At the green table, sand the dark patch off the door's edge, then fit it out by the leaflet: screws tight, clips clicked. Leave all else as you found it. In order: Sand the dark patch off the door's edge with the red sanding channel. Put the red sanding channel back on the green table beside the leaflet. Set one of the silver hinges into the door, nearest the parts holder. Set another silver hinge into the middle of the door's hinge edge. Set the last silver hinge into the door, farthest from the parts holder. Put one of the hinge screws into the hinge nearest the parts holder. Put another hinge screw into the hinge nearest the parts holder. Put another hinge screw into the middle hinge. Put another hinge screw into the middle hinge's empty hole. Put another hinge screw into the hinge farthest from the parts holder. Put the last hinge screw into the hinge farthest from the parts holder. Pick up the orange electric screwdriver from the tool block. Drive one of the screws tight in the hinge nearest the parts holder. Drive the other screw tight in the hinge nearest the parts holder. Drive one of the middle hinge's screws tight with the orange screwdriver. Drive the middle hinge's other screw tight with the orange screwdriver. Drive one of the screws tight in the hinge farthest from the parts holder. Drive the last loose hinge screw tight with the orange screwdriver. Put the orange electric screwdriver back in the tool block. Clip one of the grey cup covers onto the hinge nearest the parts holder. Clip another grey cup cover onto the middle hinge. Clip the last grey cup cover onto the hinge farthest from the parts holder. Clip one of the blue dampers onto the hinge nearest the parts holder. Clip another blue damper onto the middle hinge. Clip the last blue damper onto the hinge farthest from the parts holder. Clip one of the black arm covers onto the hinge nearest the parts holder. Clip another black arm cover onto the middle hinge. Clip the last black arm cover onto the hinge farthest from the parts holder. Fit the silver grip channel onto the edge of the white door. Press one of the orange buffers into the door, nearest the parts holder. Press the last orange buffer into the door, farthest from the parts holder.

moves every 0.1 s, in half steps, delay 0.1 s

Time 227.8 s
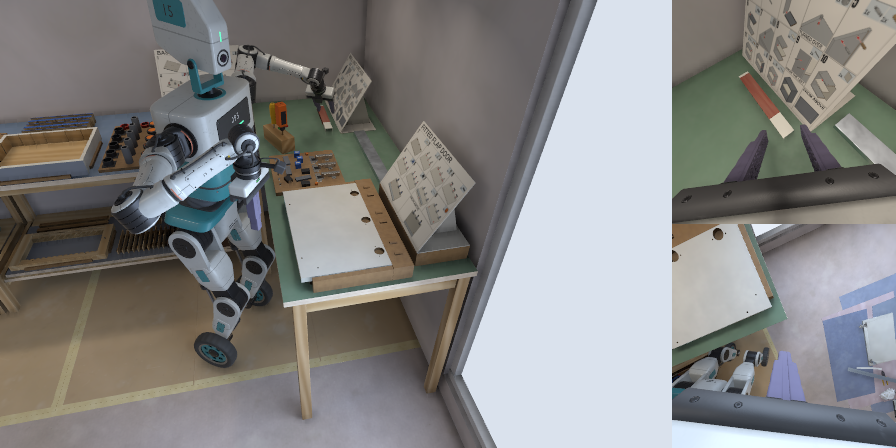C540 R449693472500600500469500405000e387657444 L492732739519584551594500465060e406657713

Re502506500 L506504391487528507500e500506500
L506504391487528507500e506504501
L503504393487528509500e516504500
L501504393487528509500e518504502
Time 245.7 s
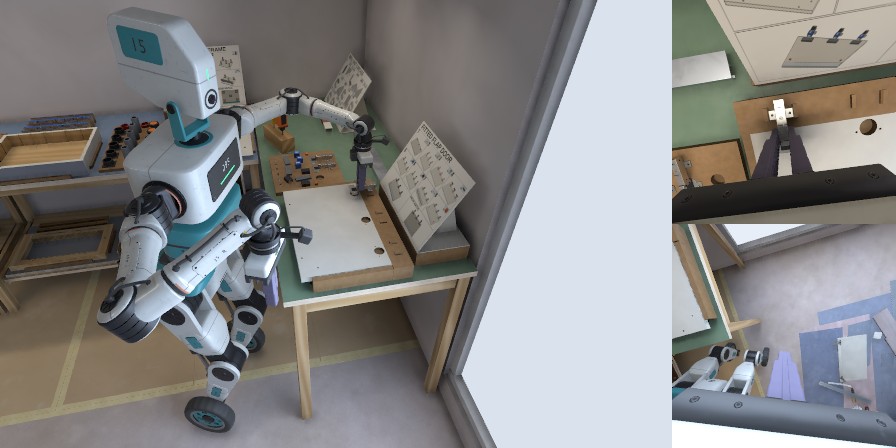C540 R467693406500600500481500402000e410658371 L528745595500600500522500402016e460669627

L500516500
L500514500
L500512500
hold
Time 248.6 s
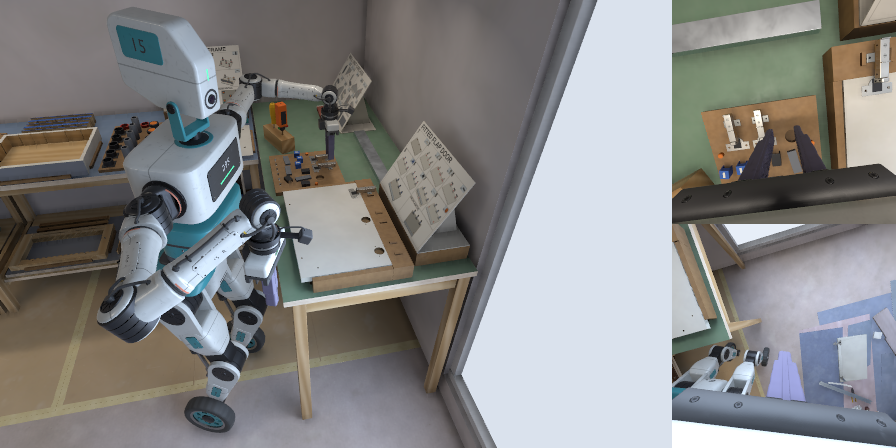C540 R467693406500600500481500402000e410658371 L494737647500600500522500402037e418661642

L471556545e486502501
L486552524e498506500
L497538508e504502500
L500520500e502500500
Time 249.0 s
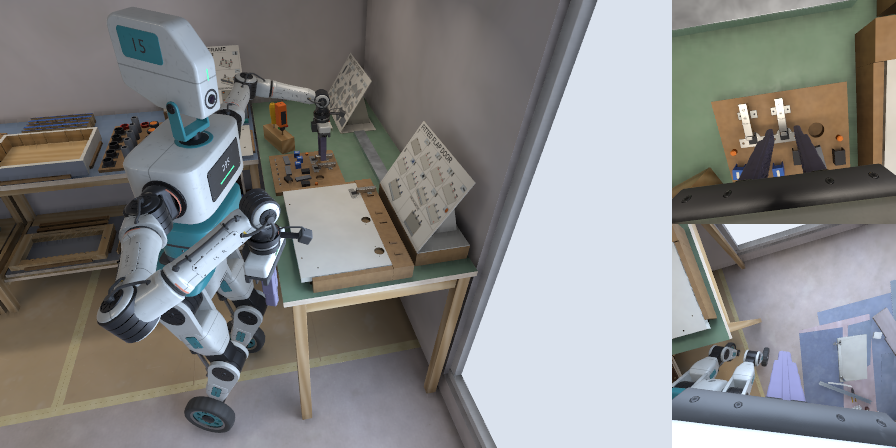C540 R467692406500600500481500402000e410658371 L488748655500600500522500402037e417661642

Le500502500
hold
hold
L498518500
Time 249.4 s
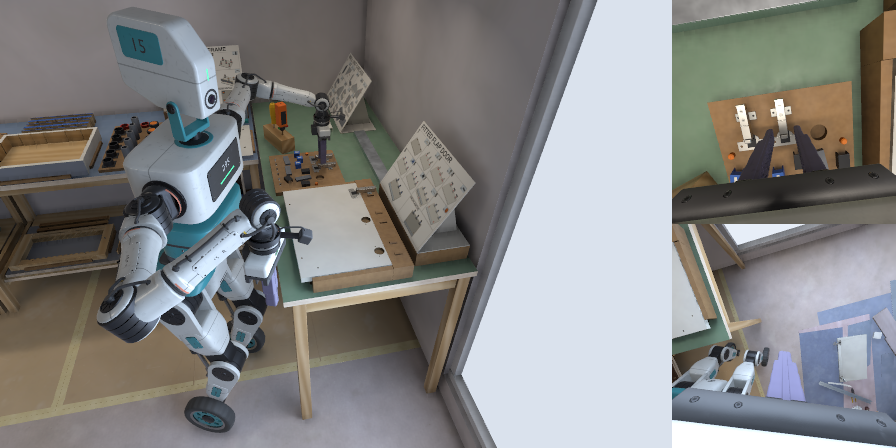C540 R467693406500600500481500402000e410658371 L488749655500600500522500402037e417661642

L496536500
L498540502
L498532502
L498518500
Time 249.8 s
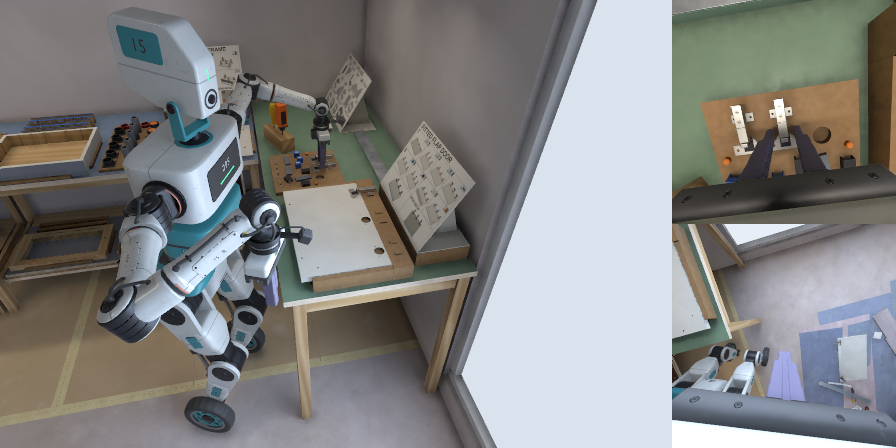C540 R467693406500600500481500402000e410658371 L488756655500600500522500402037e419662642

hold
hold
L502500500500500500463
hold
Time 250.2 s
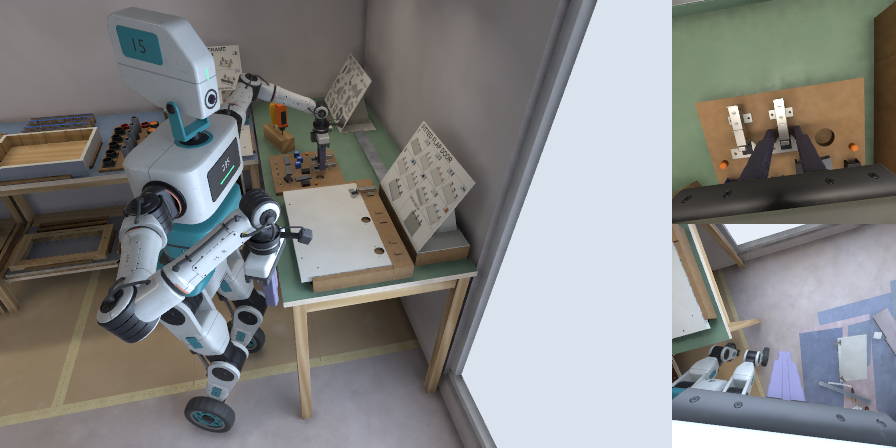C540 R467693406500600500481500402000e410658371 L488758655500600500522500402037e420662642

L500500500
hold
hold
hold
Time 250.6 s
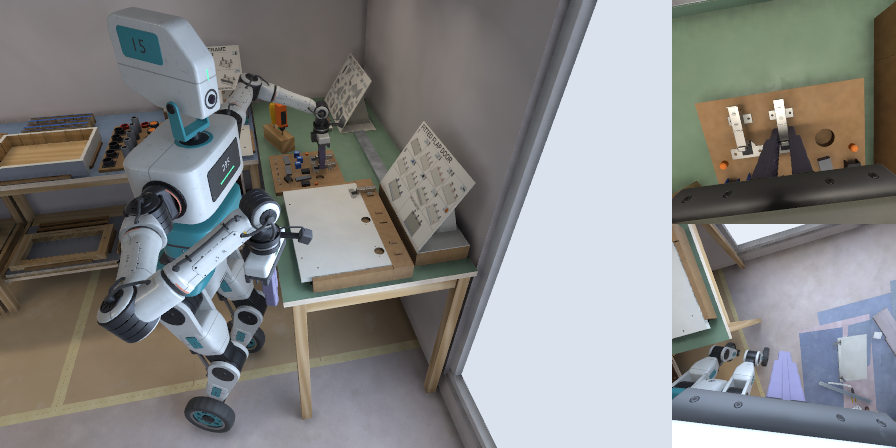C540 R467693406500600500481500402000e410658371 L488758655500600500522500402016e420662642

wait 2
L500478500
L500454498
L503432492
L510418481
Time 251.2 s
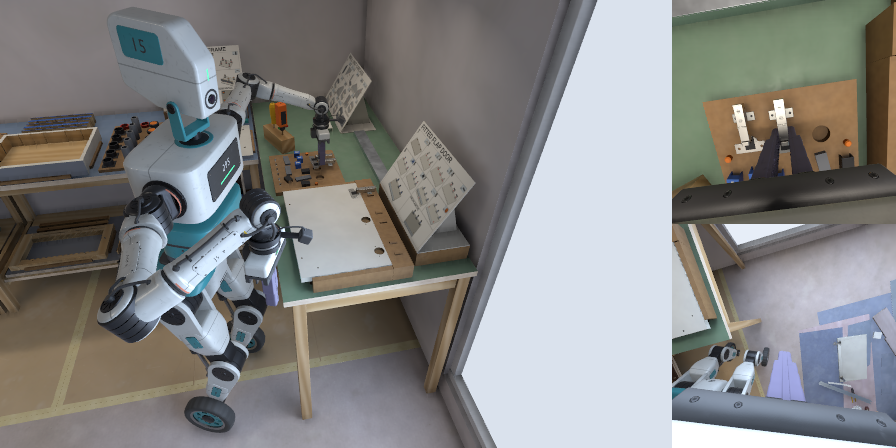C540 R467693406500600500481500402000e410658371 L488749655500600500522500402016e417661642

L522426457500500500500
L533444432
L541468415
L544486407
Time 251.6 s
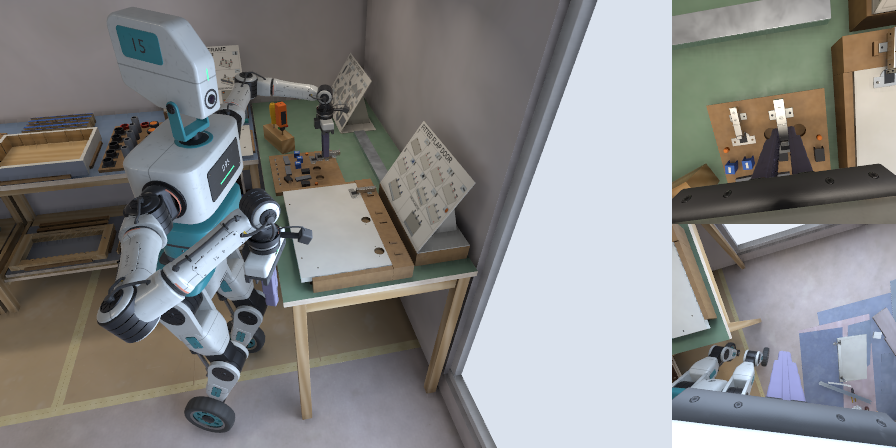C540 R467693406500600500481500402000e410658371 L495736641500600501522500402016e420661642

L546494407
L546494407
L546496405
L546496407
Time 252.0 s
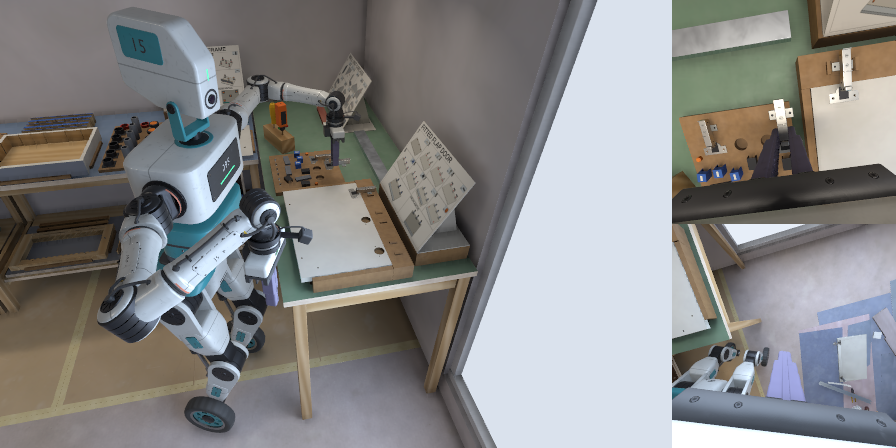C540 R467693406500600500481500402000e410658371 L505735620500600500522500402016e433664640

L544496407
Re500500502 L544496407e570506474
L546498407
L548500406
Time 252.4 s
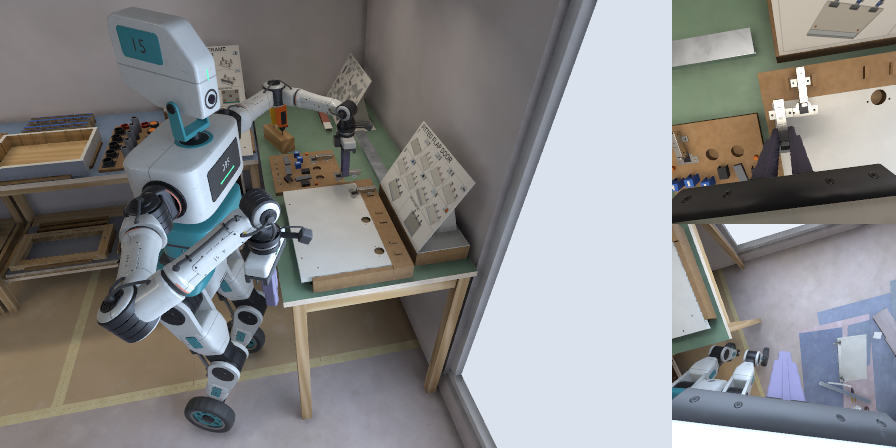C540 R467692406500600500481500402000e410658371 L515734599500600500522500402016e449666634

L544502405
L544502407
L546502407
L546504407
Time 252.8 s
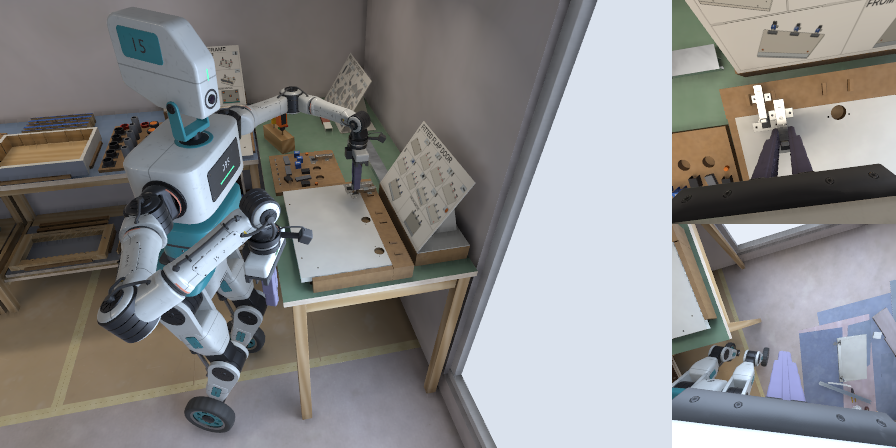C540 R467693406500600500481500402000e410658371 L525735578499600500522500402016e465668623

L546504407
L545506409
L538518422e546504439
L530532441
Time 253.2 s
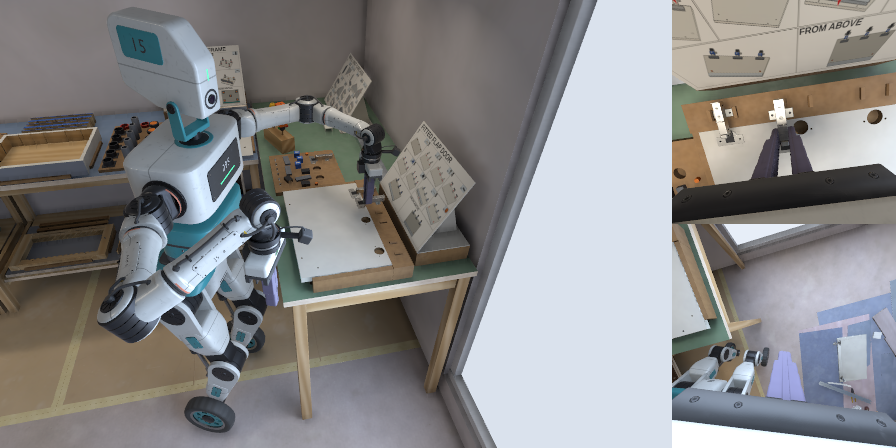C540 R467693406500600500481500402000e410658371 L534737558499600500522501402016e478670607

L517536466
L505532487
L502518498
hold
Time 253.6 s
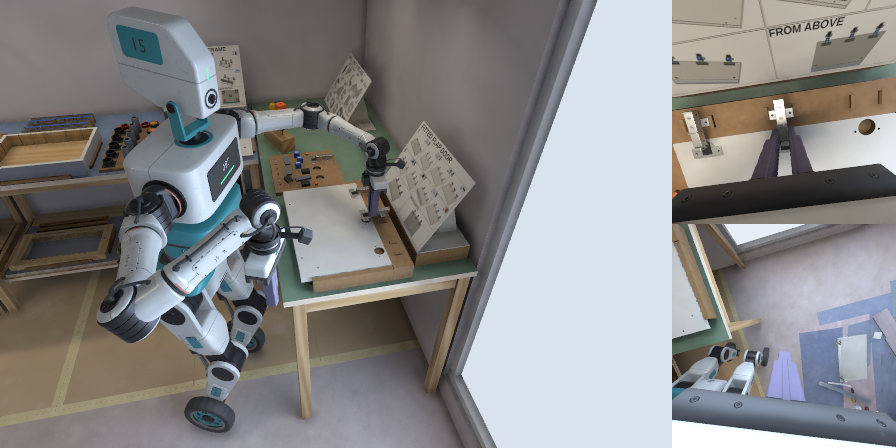C540 R467693406500600500481500402000e410658371 L537744553500600500522500402016e481672603

hold
hold
L500506500
L500512500
L500516500
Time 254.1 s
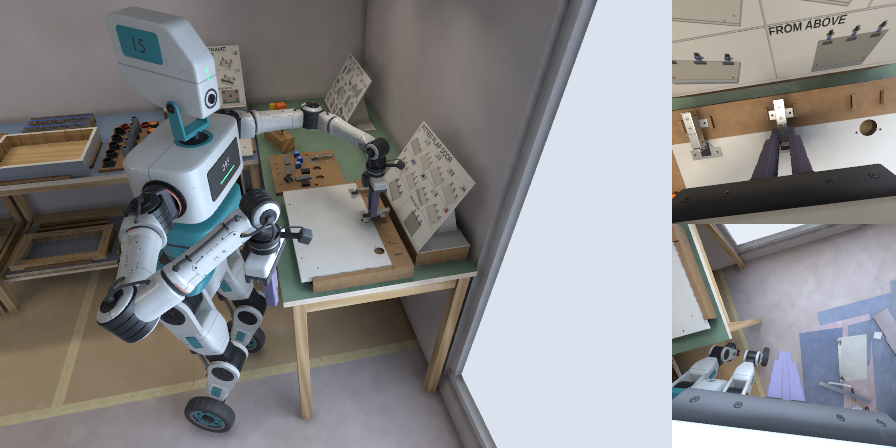C540 R467693406500600500481500402000e410658371 L537745553500600500522500402016e481673603

L502514500
L500514500
L500512500
L500506500
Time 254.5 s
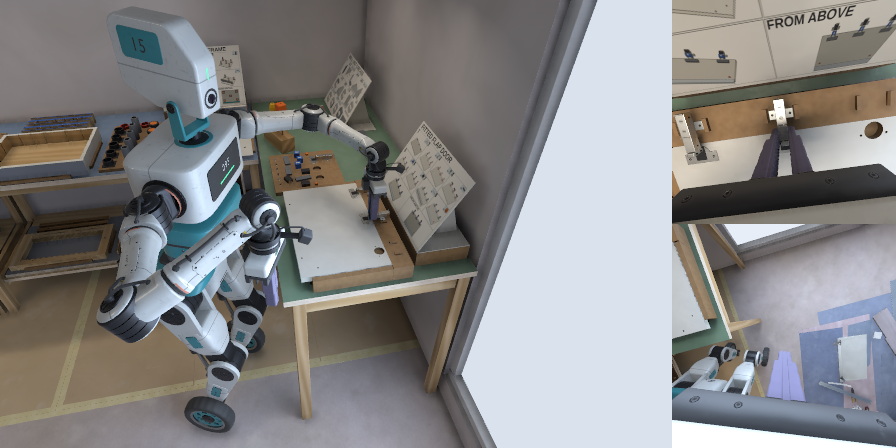C540 R467693406500600500481500402000e410658371 L537748553500600500522500402016e481674603

hold
hold
hold
L500500500500500500518
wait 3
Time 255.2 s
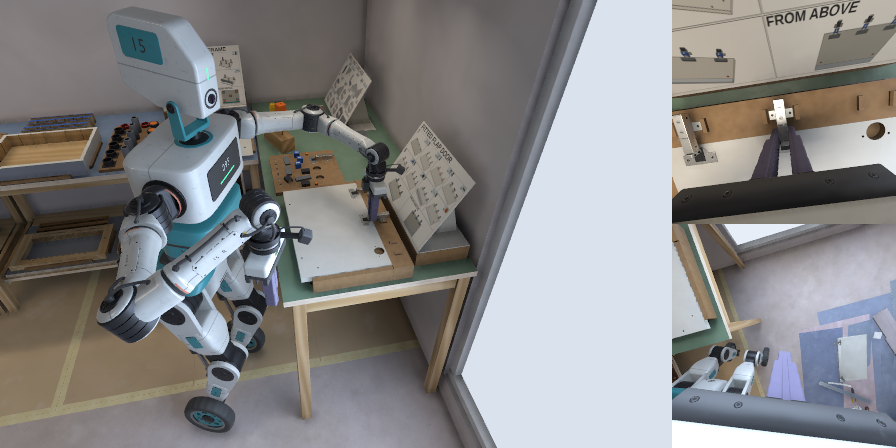C540 R467693406500600500481500402000e410658371 L537748553500600500522500402030e481674603

hold
hold
L500478500
L498456504
L487452528500500500503
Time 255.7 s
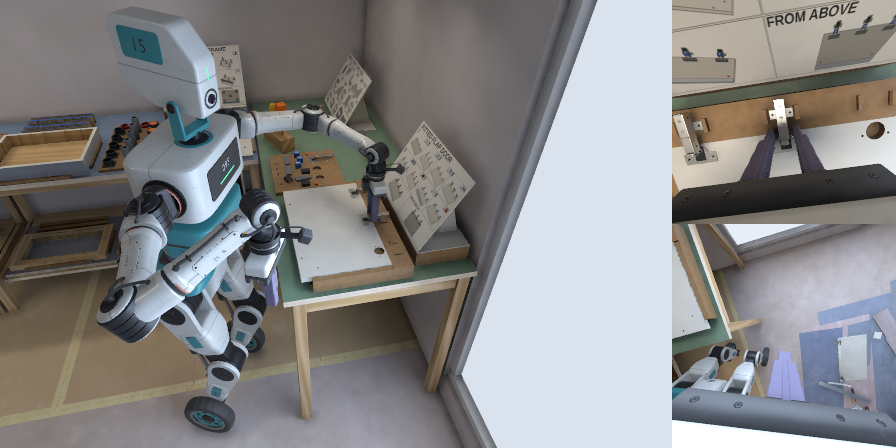C540 R467693406500600500481500402000e410658371 L537745553500600500522500402034e481672603

L476458557
L466474580
L459488591
L456494595
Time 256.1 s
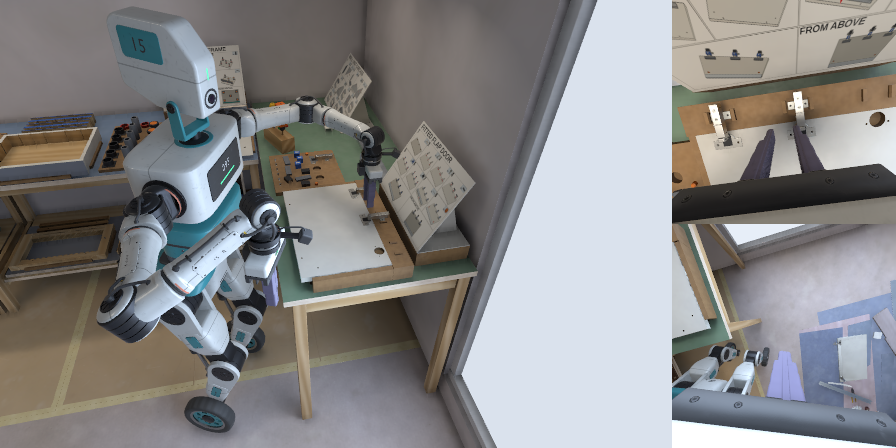C540 R467693406500600500481500402000e410658371 L531737567500600500522500402037e471669617

L456494595
L458496595
L458496597
L458496597
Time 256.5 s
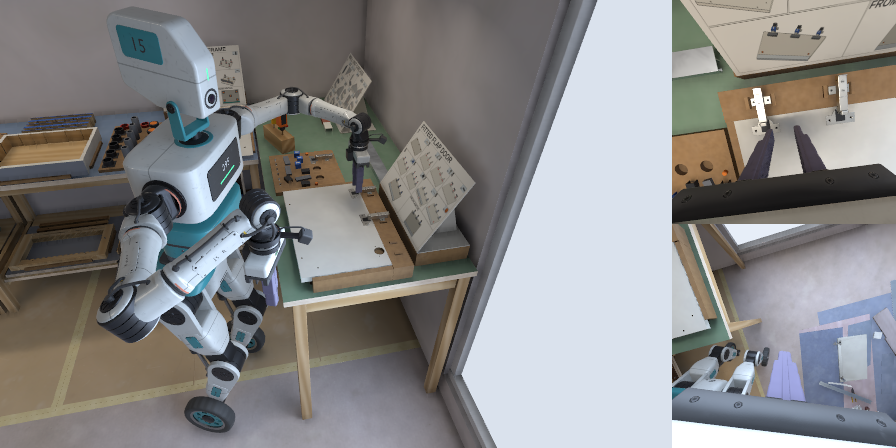C540 R467693406500600500481500402000e410658371 L521736589500600500522500402037e455668630

L458496595
L458498595
L458498595
L458498595
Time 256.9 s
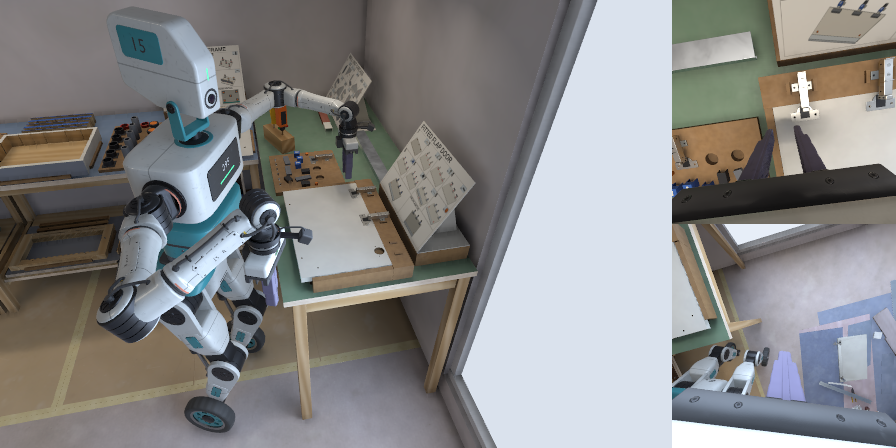C540 R467693406500600500481500402000e410658371 L512736610500600500522500402037e440665638

L456500597
L458502597
L458502595
L458502595e451494509
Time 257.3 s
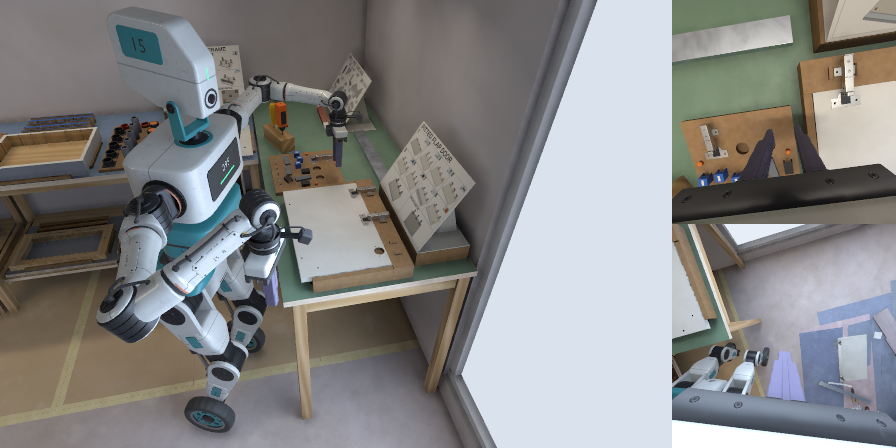C540 R467693406500600500481500402000e410658371 L501736634500600500522500402037e427662641

L458504597e456498507
L458504595e462498504
L458504595
L458508595
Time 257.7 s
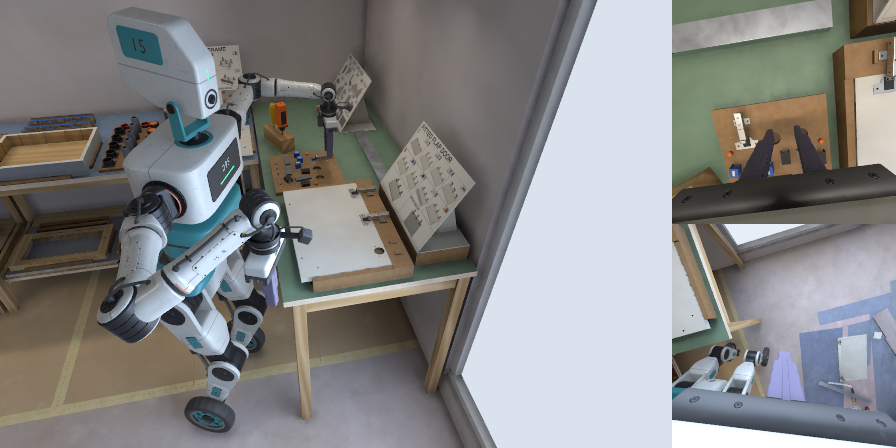C540 R467692406500600500481500402000e410658371 L493736653500600499522499402037e418661642

L459518591
L467538572
L479554548
L491550525
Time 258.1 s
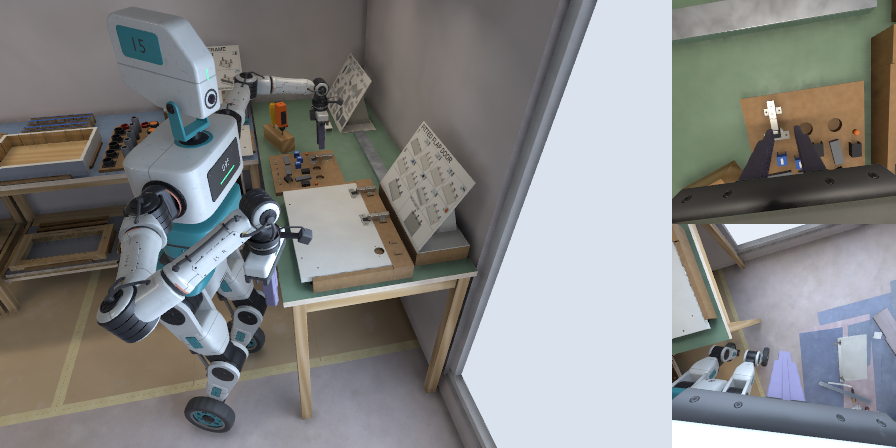C540 R467692406500600500481500402000e410658371 L485743671500600499522499402037e418661642

L497536510
L498520502
hold
hold
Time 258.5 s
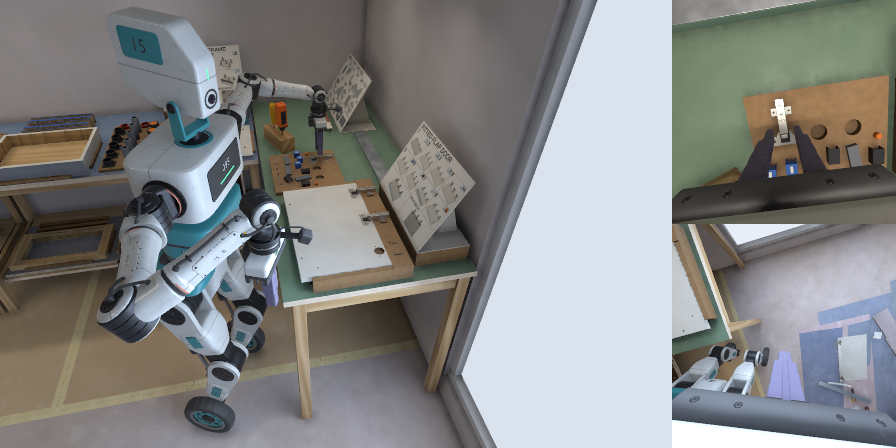C540 R467693406500600500481500402000e410658371 L484749673500600500522500402037e419661642

hold
L500518500
L498536500
L498540500
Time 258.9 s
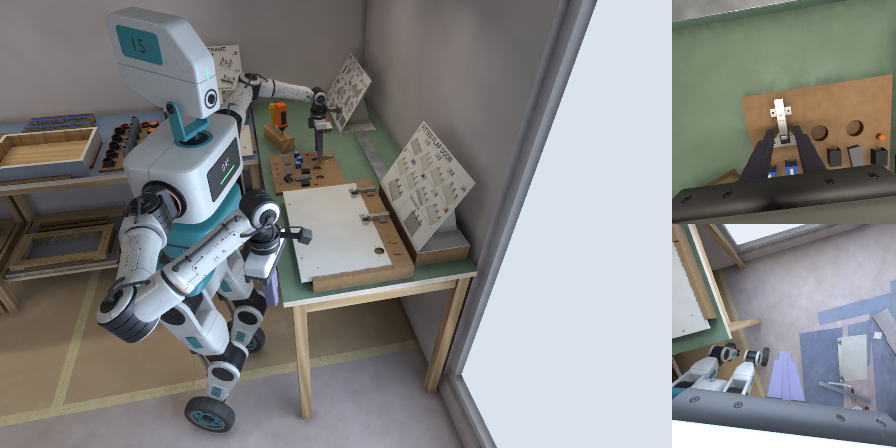C540 R467693406500600500481500402000e410658371 L484753673500600500522500402037e420662642

L498532500
L498518500
hold
hold
